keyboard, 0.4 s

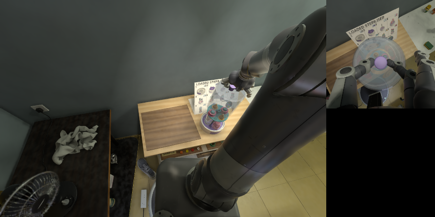R 407 559 546, 20 88 44, 94 -3 -35, 29, tips 0 -27 175, 30 98 175, 0 25 178, -30 94 176. Camera 1034, 0 82 57, 100 0 0

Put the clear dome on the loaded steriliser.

> d7 f1 s1 x15
